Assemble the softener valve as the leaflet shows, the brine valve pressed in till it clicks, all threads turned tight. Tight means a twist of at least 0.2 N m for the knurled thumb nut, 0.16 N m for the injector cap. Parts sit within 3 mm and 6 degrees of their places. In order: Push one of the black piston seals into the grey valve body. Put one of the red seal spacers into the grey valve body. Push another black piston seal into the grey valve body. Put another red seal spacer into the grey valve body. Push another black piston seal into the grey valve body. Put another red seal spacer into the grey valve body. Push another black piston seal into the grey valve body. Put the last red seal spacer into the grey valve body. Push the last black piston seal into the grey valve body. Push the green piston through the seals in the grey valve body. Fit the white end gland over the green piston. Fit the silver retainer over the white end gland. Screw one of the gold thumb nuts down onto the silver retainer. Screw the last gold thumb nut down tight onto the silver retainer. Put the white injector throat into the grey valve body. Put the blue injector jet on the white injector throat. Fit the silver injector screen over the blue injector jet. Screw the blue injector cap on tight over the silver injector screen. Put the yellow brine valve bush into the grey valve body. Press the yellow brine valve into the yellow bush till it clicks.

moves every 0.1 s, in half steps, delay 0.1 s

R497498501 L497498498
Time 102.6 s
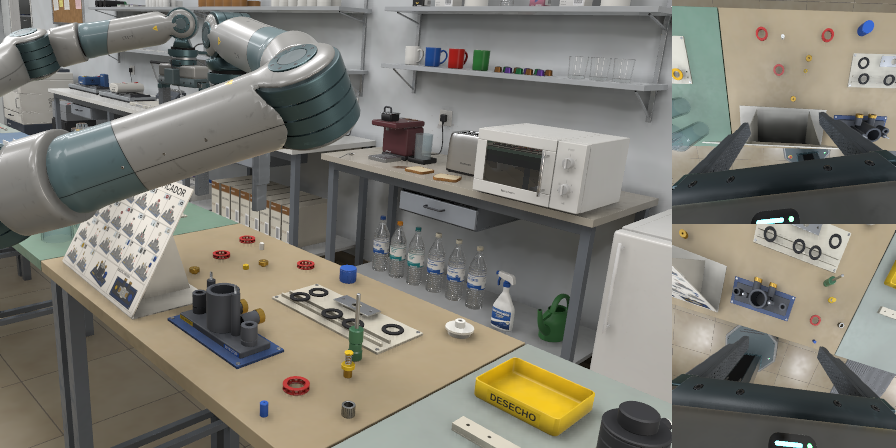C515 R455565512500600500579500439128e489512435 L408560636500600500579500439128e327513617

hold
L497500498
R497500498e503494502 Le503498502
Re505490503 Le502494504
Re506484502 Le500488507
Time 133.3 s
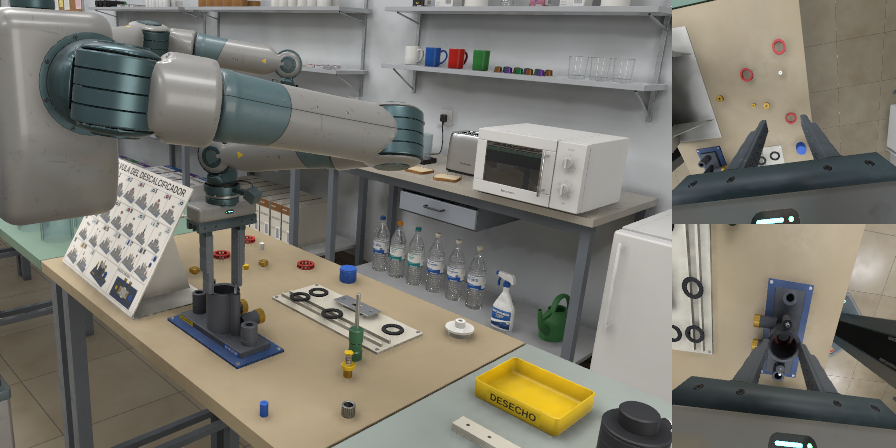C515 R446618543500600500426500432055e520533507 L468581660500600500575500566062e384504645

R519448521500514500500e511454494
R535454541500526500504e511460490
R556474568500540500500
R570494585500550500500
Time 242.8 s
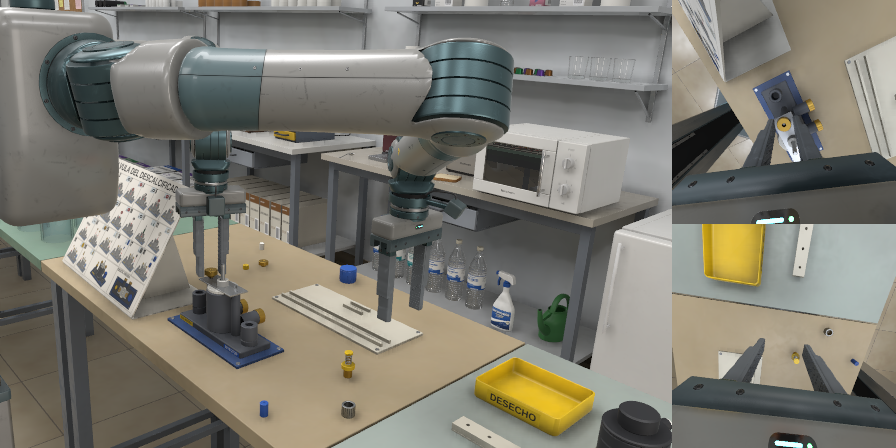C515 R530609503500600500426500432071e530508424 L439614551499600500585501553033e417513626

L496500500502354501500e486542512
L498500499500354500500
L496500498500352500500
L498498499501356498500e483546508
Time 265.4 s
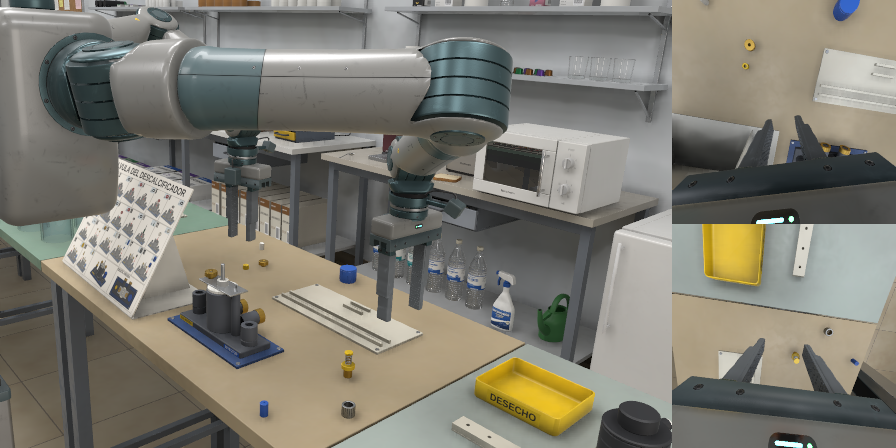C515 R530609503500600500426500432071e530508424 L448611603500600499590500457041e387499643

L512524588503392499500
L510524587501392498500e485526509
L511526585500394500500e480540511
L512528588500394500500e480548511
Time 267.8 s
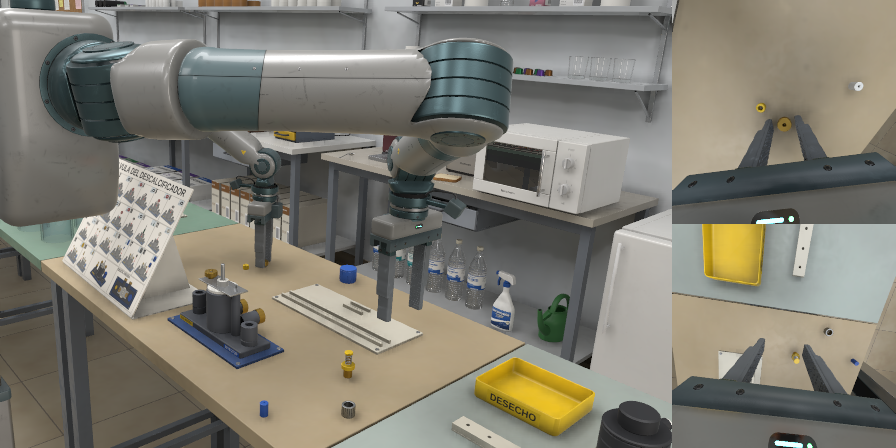C515 R530609503500600500426500432071e530509424 L456642646499600500523500597041e385526644

L497498501500500500478
hold
hold
L498498499
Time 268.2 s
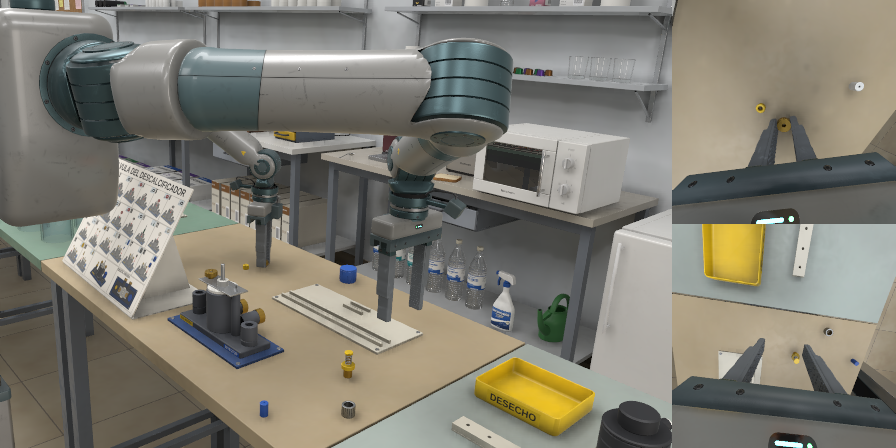C515 R530609503500600500426500432071e530509424 L456643646499600500523500597024e385527644

hold
L498498499500500500494
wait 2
L497474497500498500500
L497448488500496500500e498464504
L496424463501486498500
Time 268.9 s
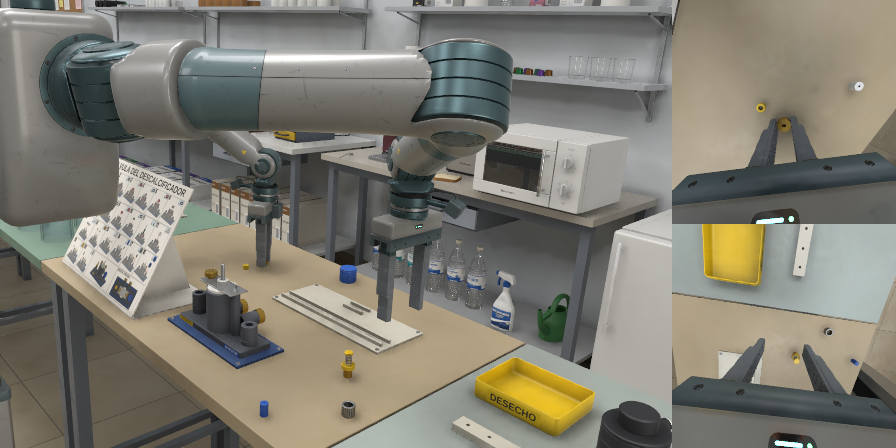C515 R530609503500600500426500432071e530509424 L456641646499600500522500597024e385526644

L495420430500474500500
L495426400500464500500
L496432383499456502500
L496438372497452501500
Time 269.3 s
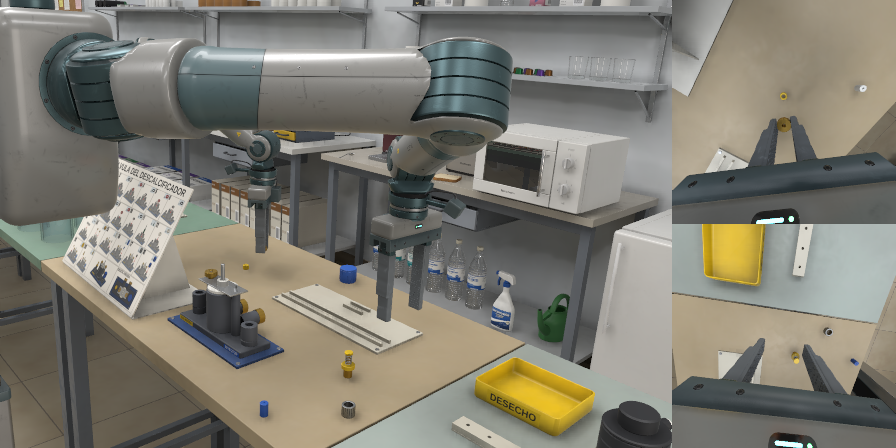C515 R530609503500600500426500432071e530508424 L456628634500600501507499600024e384516645

L495442369497450501500e536452483
L494444367498450499500e542454479
L495448365500450500500e550460474
L496448363500448500500
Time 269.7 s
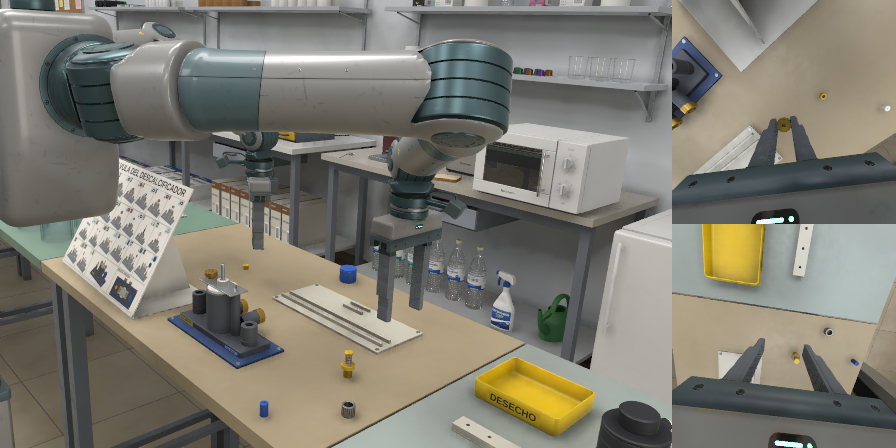C515 R530609503500600500426500432071e530509424 L455618612500600500478500598024e389507643

L496452363499448502500
L493456364497448501500
L495456365498448499500
L495458365498448499500e574478449
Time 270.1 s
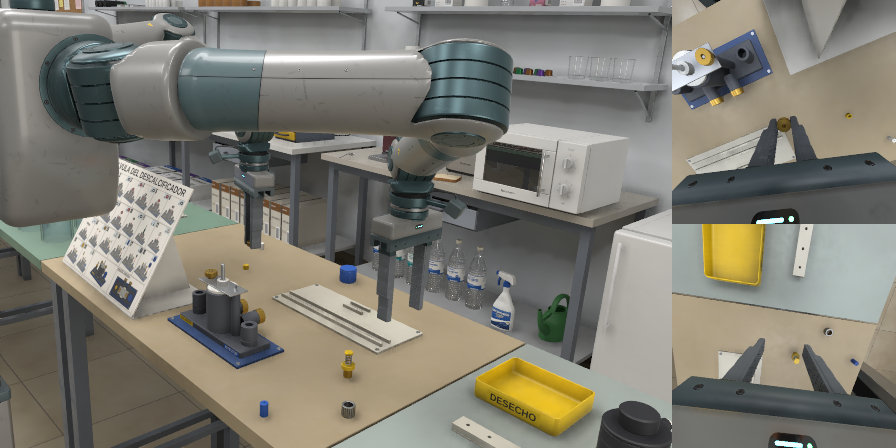C515 R530609503500600500426500432071e530509424 L455610589500600500450499587024e398502638

L496458363500448500500e578476445
L494458362500448500500e582476435
L494460362500446500500e582480431
L494466362500446500500e583484423
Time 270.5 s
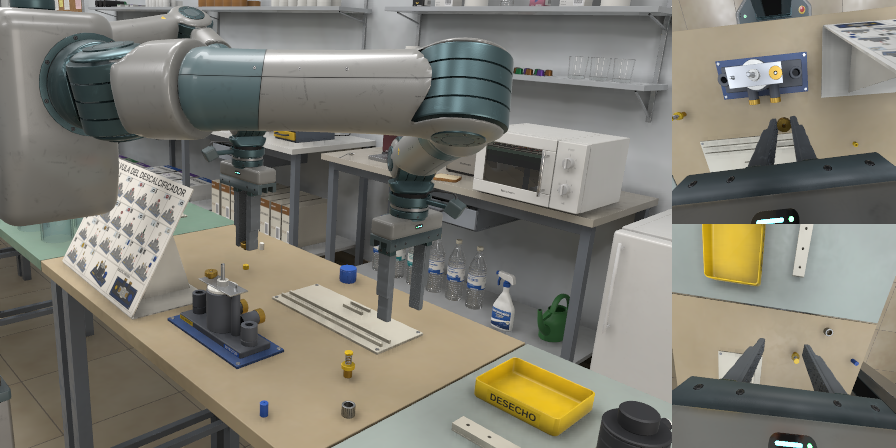C515 R530609503500600500426500432071e530508424 L455603565500600501426499568024e411497629

L494476362498448499500e584494416
L494498373498452499500e580508417
L495520391498458499500e571528426
L495542426497470501500e552542446
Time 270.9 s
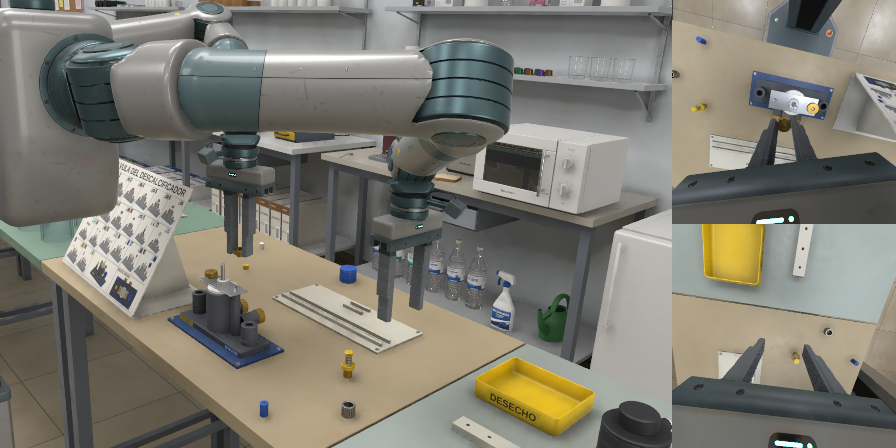C515 R530609503500600500426500432071e530509424 L455600543500600501410500543024e426495615

L496550459e533546469
L496538485498494499500e514534487
Le506520496
hold
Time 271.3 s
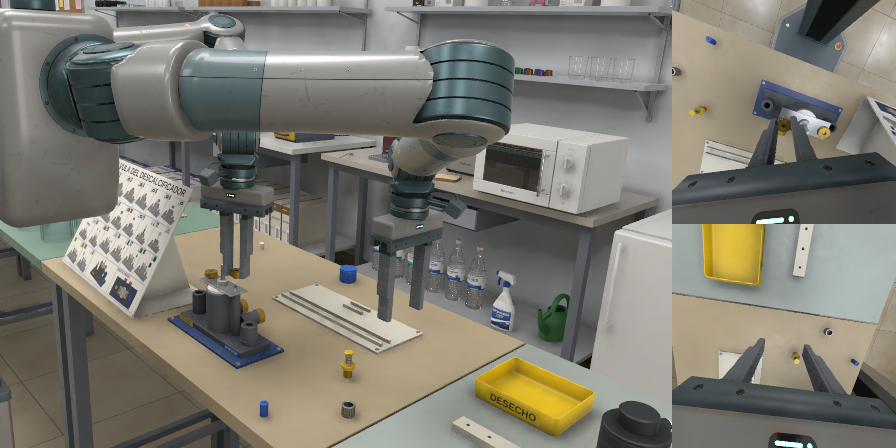C515 R530609503500600500426500432071e530509424 L454608535499600500406500533024e433501607

hold
hold
L497512501
L497526501
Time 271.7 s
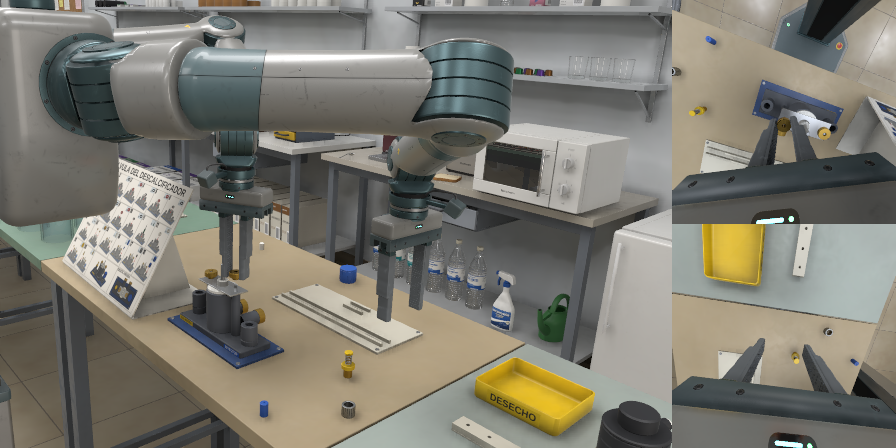C515 R530609503500600500426500432071e530508424 L454608535500600500406500533024e433502607

L497534503
L497532501
hold
hold
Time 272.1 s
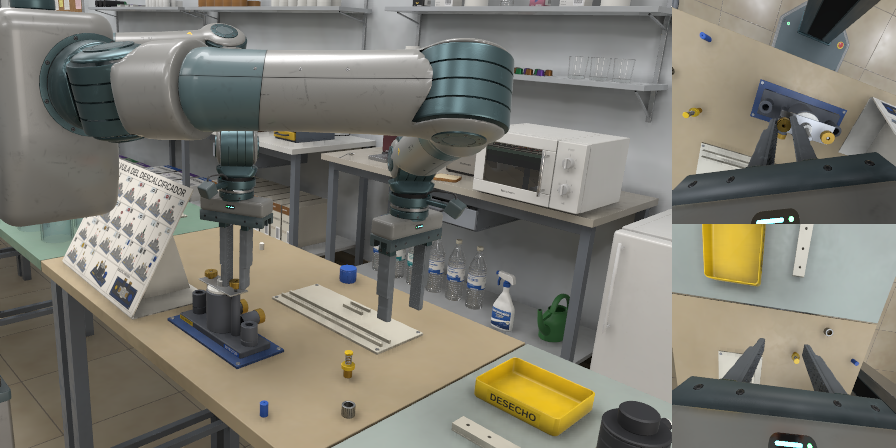C515 R530609503500600500426500432071e530508424 L454614535500600500406500533024e434506607

L498502499
hold
hold
L498502499500532500500
L498502499500566500500e505486493
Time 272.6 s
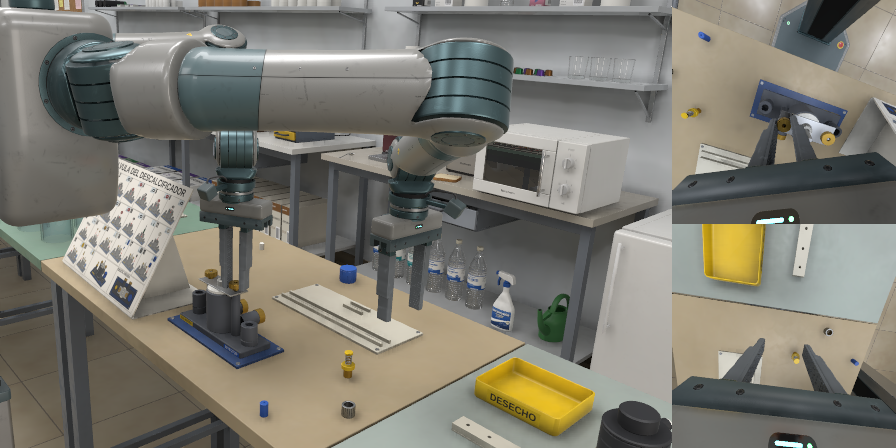C515 R530609503500600500426500432071e530508424 L454614535500600500406500534024e434507607

L498502499500604500500
L498502499500626500500
L498502499500640500500e507480483
L498502499500644500500
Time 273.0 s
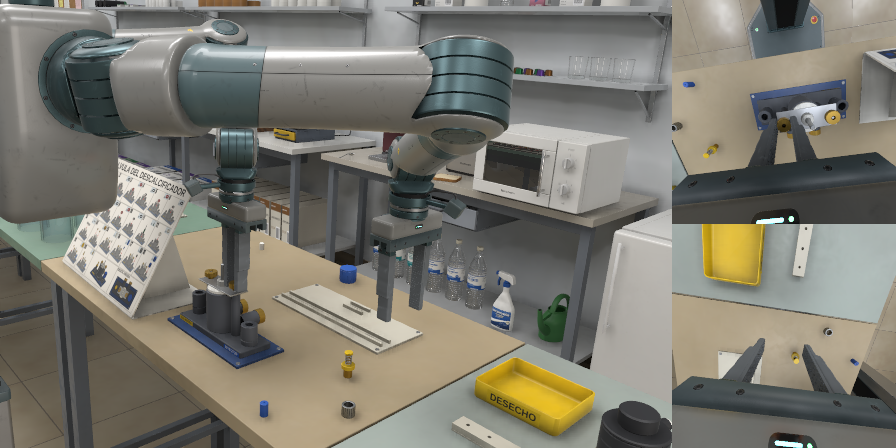C515 R530609503500600500426500432071e530508424 L454614535499600500441500580024e435504606

L498502499500646500500e506478485
L498502499498646499500
L498502499498646499500e505480489
L498502499498646499500
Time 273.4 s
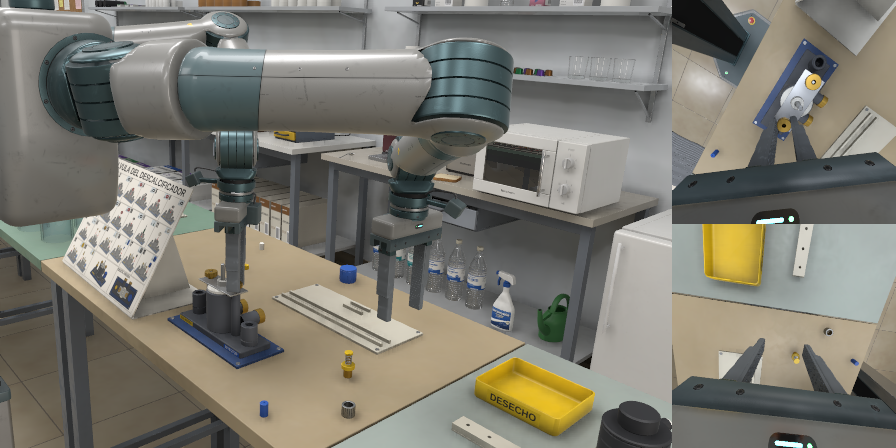C515 R530609503500600500426500432071e530508424 L454614535499600500521500598024e436500603

L498502499500646500500
L498500499500646500500e506482487
L498500499500646500500
L498502499498646499500e505482485
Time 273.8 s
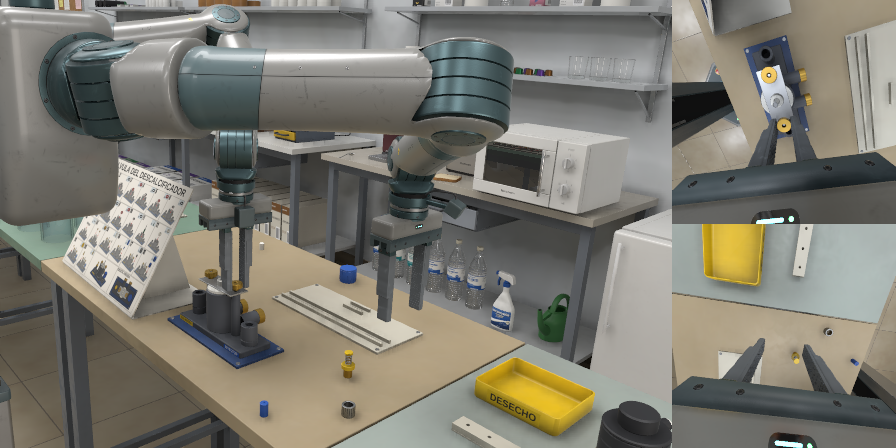C515 R530609503500600500426500432071e530508424 L454614535500600501587500548024e436497601

L498502499500644500500
L498502499499644502500
L498502499500646500500e505486485
L498502499499646502500
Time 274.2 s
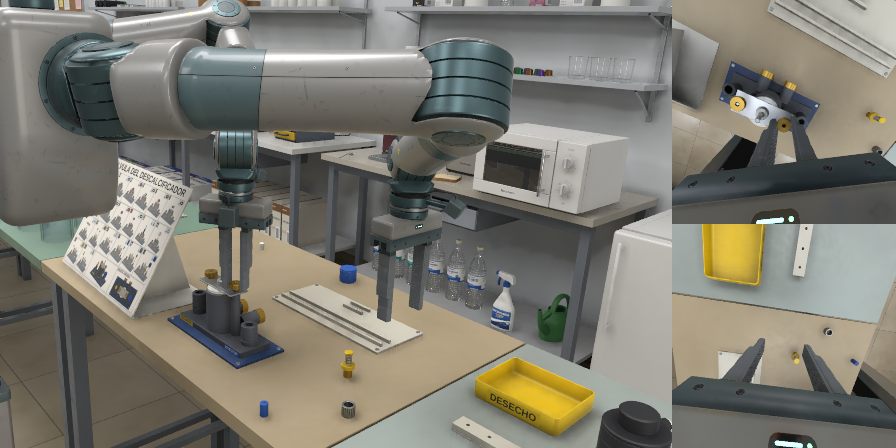C515 R530609503500600500426500432071e530508424 L454614535500600500594500466024e437493599

L498502499500646500500
L498500499500644500500e504490491
L498500499500644500500
L498500499500644500500e505490489
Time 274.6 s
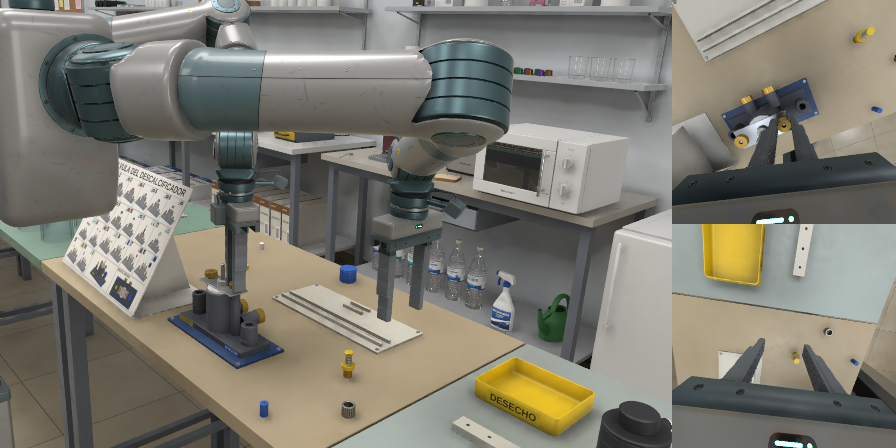C515 R530609503500600500426500432071e530509424 L454614535500600500536500407024e437491597

L498500499500644500500
L498500499500644500500e504488486
L498500499500644500500
L498500499500632500500e497516512
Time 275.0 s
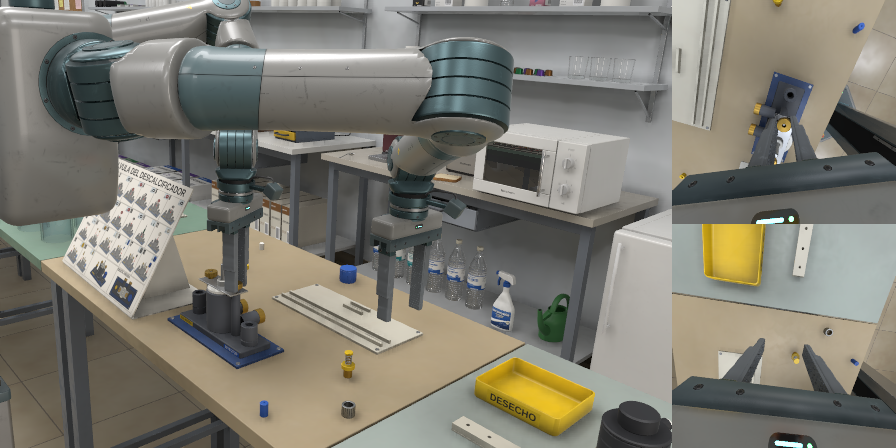C515 R530609503500600500426500432071e530508424 L454614535500600500454500411024e438489595

L498500499500614500500
L498500499500576500500
hold
hold
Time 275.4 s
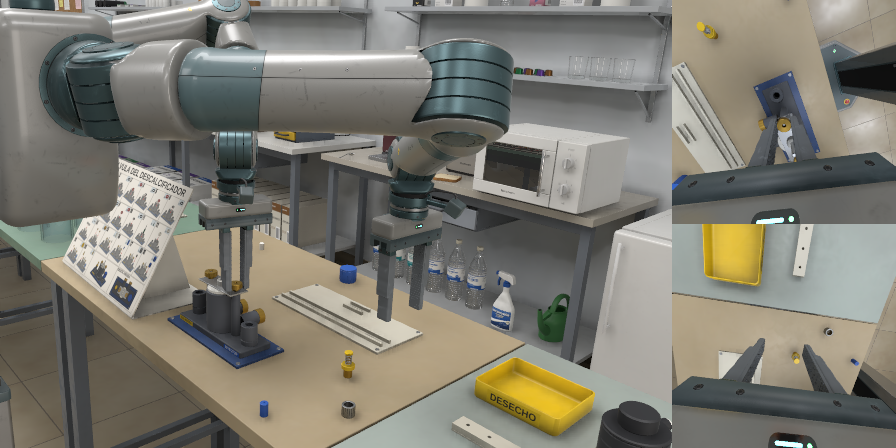C515 R530609503500600500426500432071e530509424 L454614535500600501411500454024e438490596

hold
hold
L498500499500468500510
L498498499500432500509e496522520
L496498498500394500500e484572556
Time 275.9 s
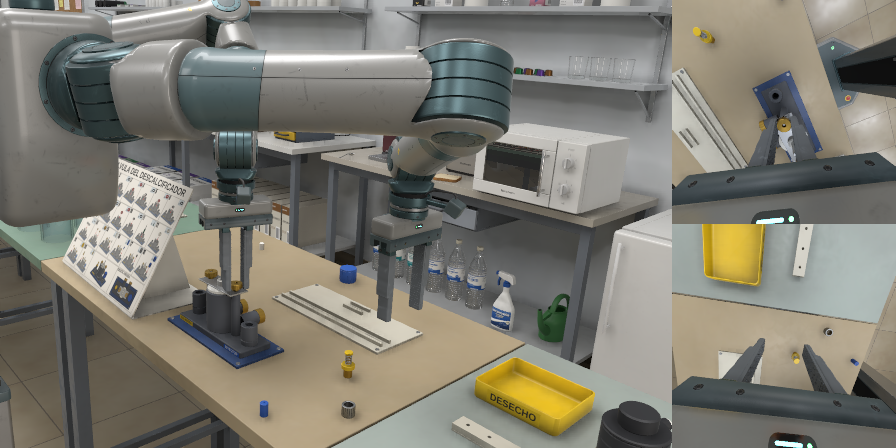C515 R530609503500600500426500432071e530509424 L454614535500600501411500453032e438490596

L496496500500374500500e479586563
L495498502500362500500
L497498503501358498500
L498498499501356498500
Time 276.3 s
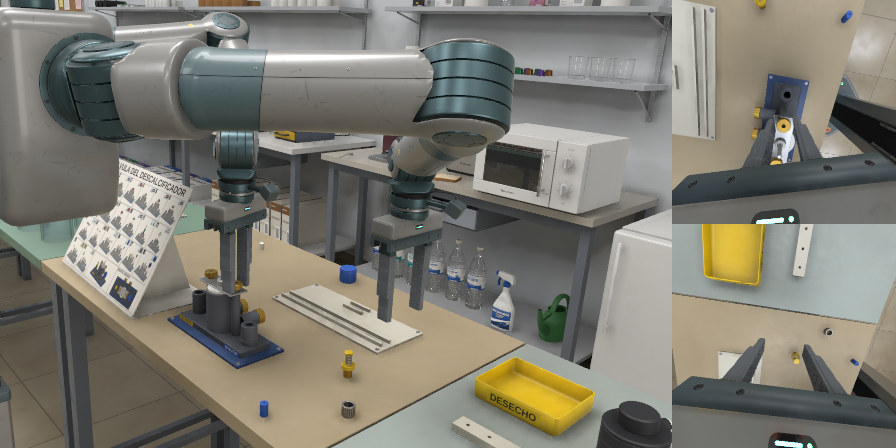C515 R530609503500600500426500432071e530509424 L454614535499600500460500408033e435502604

L496500498501356498500e494526515
L498500499500356500500
L497500501500356500500
L497498501500356500500e493526512
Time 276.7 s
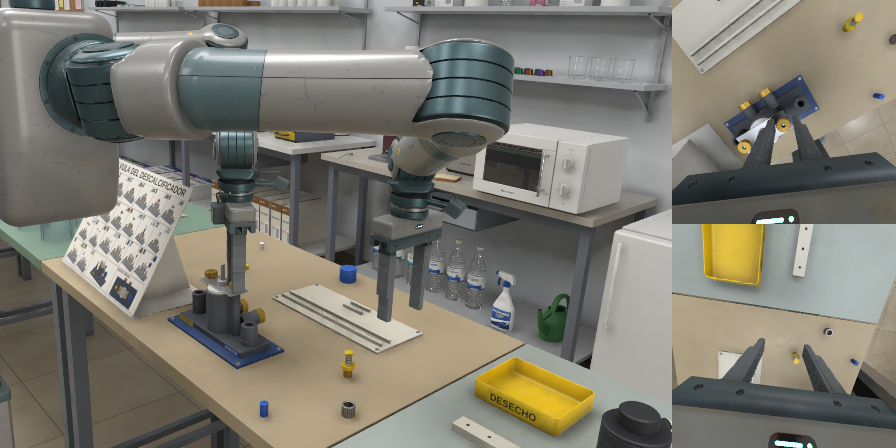C515 R530609502500600500426500432071e530508424 L454614535500600500542501409033e434507607

L497498501501356498500
L496498498501356498500
L496498498501356498500
L496498498500356500500e493530512
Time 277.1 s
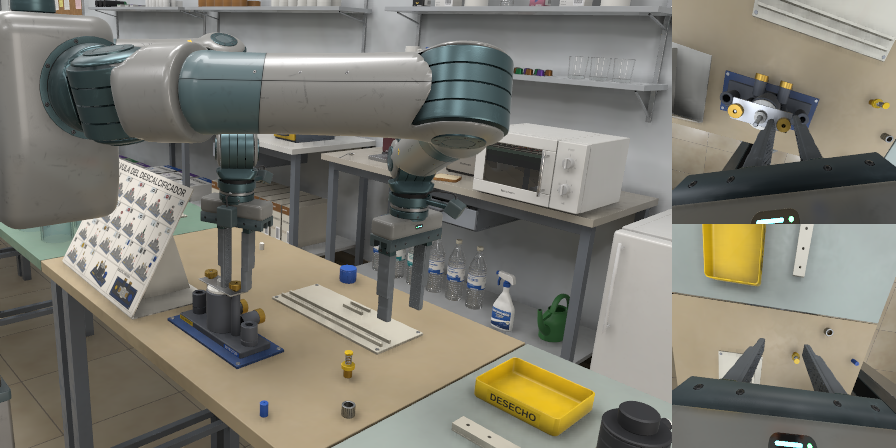C515 R530609503500600500426500432071e530509424 L454614535500600500596500472033e433511609

L496500500500356500500
L497500501500356500500
L497500501501356498500
L497498501501356498500e492530508
